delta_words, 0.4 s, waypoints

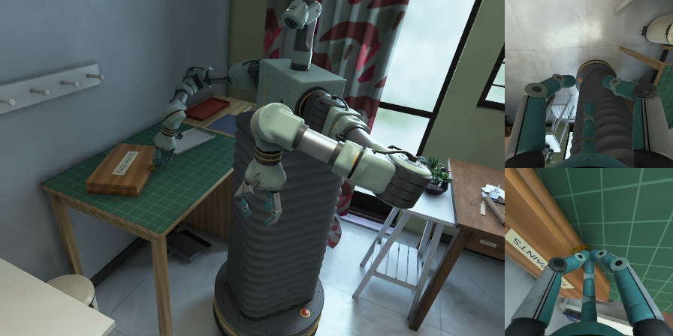R -340 748 1245, -31 95 1, 45 16 -88, 0, tips 0 -7 148, 7 4 148, -8 5 147. L 65 513 651, 0 100 0, -100 0 -5, 48, tips 0 32 146, 28 -16 147, -28 -16 147. Base. Camera 817, 4 51 86, 100 -8 0

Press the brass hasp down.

R left 8 down 34 tipaway 0 open 14t500522485i472483477m526485479 L right 0 open 1t500500500i500500500m500500500 B500500500
